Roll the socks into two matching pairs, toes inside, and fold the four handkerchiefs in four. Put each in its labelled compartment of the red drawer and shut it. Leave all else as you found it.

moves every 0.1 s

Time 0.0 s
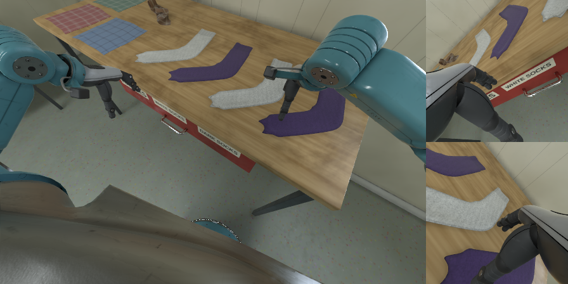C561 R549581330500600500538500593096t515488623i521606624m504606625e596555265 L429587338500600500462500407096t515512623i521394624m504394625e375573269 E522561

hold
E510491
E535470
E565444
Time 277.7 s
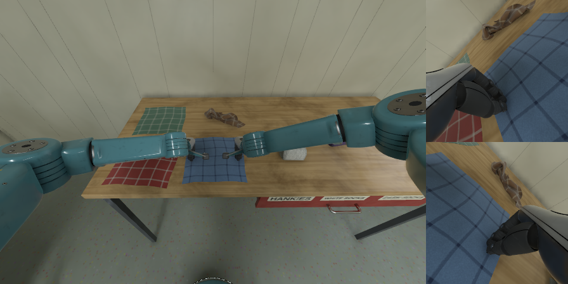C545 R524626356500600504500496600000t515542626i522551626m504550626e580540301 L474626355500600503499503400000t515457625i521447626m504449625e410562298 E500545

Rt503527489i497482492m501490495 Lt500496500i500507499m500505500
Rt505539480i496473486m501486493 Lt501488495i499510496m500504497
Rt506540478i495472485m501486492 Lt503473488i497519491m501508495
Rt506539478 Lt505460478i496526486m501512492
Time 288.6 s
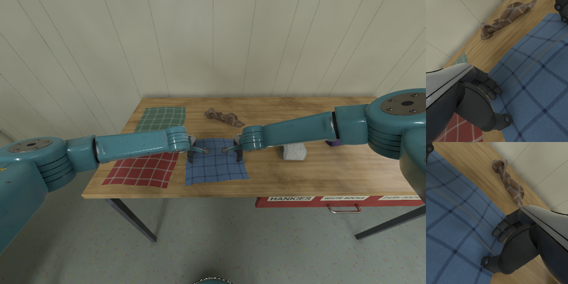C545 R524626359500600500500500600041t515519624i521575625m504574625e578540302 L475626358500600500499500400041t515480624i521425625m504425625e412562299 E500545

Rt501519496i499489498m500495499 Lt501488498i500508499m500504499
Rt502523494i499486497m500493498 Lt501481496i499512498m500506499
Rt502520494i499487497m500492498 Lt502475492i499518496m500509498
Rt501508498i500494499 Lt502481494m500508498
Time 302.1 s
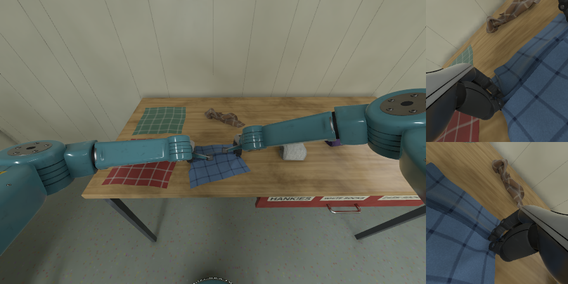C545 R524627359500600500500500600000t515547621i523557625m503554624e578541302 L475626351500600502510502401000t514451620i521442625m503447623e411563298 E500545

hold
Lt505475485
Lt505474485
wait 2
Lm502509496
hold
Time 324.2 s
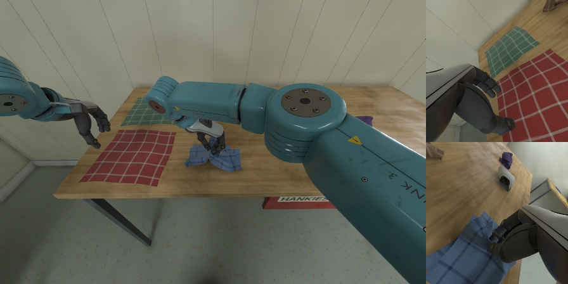C545 R495592337500600500600500500000t516543622i521557625m504556624e529536297 L417574333501600500517500401054t515488624i521419625m504419626e368539260 E500545

R501488499e502487499
R501493499
R500497500
hold
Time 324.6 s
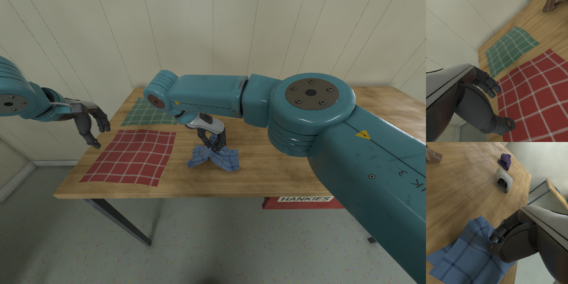C545 R496589337500600500600500500000t516543622i521557625m504556624e529533297 L417574333501600500517500401054t515488624i521419625m504419626e368539260 E500545

hold
hold
R502493500500500501500
R503485499500500503500
R505480498500500504500
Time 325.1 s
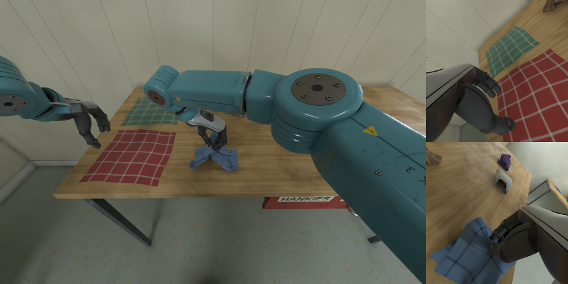C545 R496586337498600500600502500000t516543622i521557625m504556624e531531298 L417574333501600500517500401054t515488624i521419625m504419626e368539260 E500545

R506479498500500504500
R507480499500500505500
R508482498500500505500
R509485497499500506500
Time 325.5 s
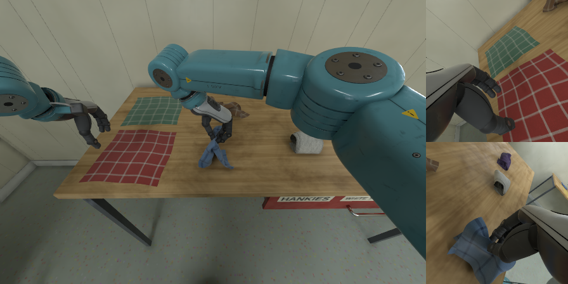C545 R499578336491600501600509500000t516543622i521557625m504556624e539525299 L417574333501600500517500401054t515488624i521419625m504419626e368539260 E500545

R511489497499500508500e526488503
R513491496500500509500e529485502
R514491496500500509500e531483499
R515492495500500509500e530484498
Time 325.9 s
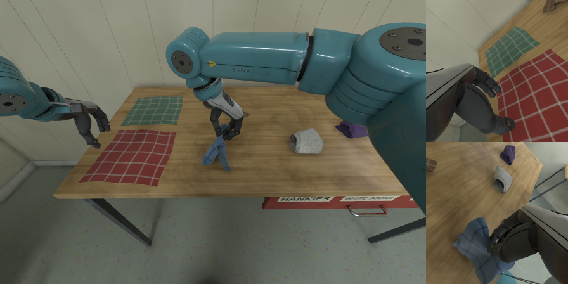C545 R503573334479598501598521500000t516543623i521557625m504556624e551519299 L417574333501600500517500401054t515488624i521419625m504419626e368539260 E500545

R516494495499500508500e531486496
R518495494499500508500e532489496
R518496494499500508500e533497497
R517497495500500508500e533500496
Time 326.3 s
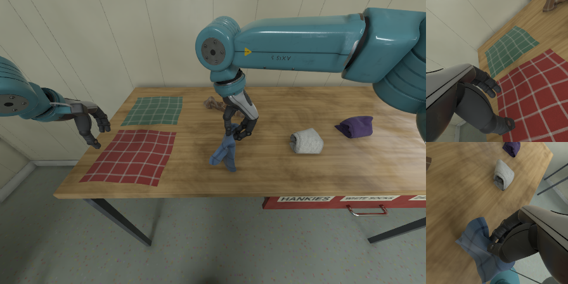C545 R510571331467594500594533500000t516543623i521557625m504556624e565514298 L417574333501600500517500401054t515488624i521419625m504419626e368539260 E500545

R516497495500500507500
R516498494499500506500m501489495
R514500496499500505500
R508501498
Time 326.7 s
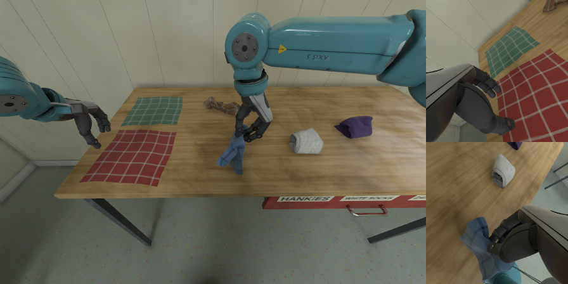C545 R517570330458591500591542500000t516543623i521557625m504556625e576515296 L417574333501600500517500401054t515488624i521419625m504419626e368539260 E500545

R503500499500500501500t504532482i498475488
hold
R500500500
hold
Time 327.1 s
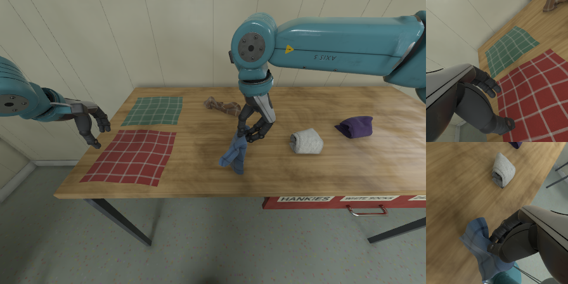C545 R517570329458591500591542500000t516543623i521557625m504555625e577516295 L417574333501600500517500401054t515488624i521419625m504419626e368539260 E500545

hold
hold
hold
hold
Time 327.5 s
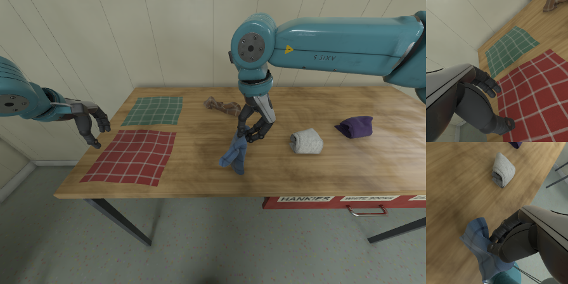C545 R517570329458591500591542500000t516543623i521557625m504555625e577516295 L417574333501600500517500401054t515488624i521419625m504419626e368539260 E500545

hold
hold
hold
R503504500500500501500
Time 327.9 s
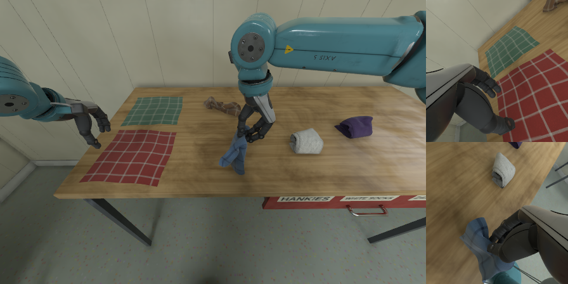C545 R517570329458591500591542500000t516543623i521557625m504555625e577516295 L417574333501600500517500401054t515488624i521419625m504419626e368539260 E500545

R506509499
R509512498500500502500
R510512498
R511512499500500502500
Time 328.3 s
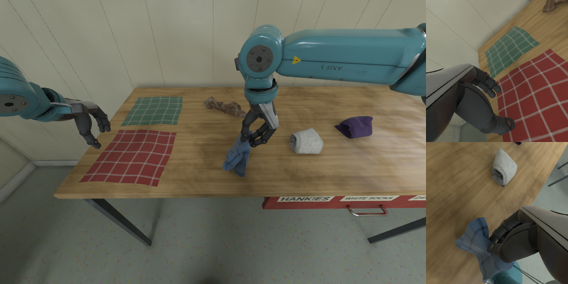C545 R520575329456590500590544500000t516543623i521557625m504555625e582518295 L417574333501600500517500401054t515488624i521419625m504419626e368539260 E500545

R512513499500500502500
R513513498500500502500
R514513499500500502500
R516513499500500502500
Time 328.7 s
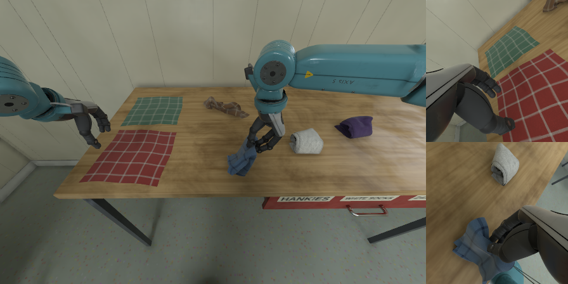C545 R526580328453588500588547500000t516543623i521557625m504555625e588522293 L417574333501600500517500401054t515488624i521419625m504419626e368539260 E500545

R517513499500500502500
R518512499500500502500
R518512499500500503500
R518512499500500503500
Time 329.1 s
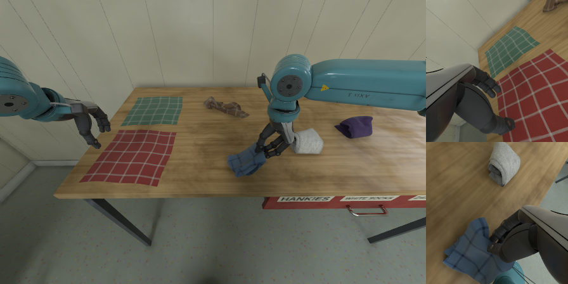C545 R533585328450586501586550500000t516543623i521557625m504555625e596525290 L417574333501600500517500401054t515488624i521419625m504419626e368539260 E500545

R519512499500500502500
R519511500500500502500
R519512499500500502500
R518512499500500502500
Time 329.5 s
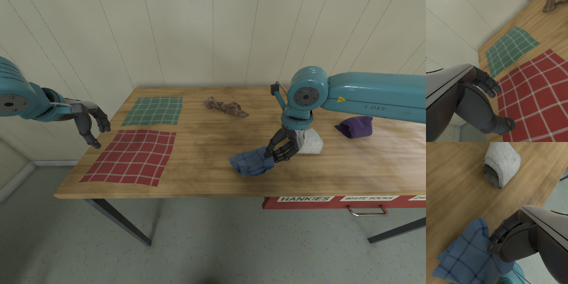C545 R541591327447585500585553500000t516543623i521557625m504555625e603529285 L417574333501600500517500401054t515488624i521419625m504419626e368539260 E500545

R518511500500500502500
R517511500
R517511499500500501500e512504490
R516510499500500501500e511502490
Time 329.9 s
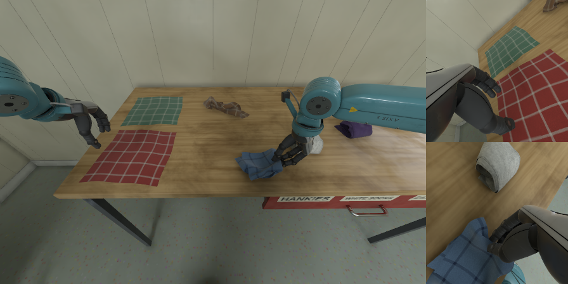C545 R548595327445584500584555500000t516543623i521557625m504555625e609532281 L417574333501600500517500401054t515488624i521419625m504419626e368539260 E500545

R515509500500500502500
R514509500
R514509500
R512508500500500501500
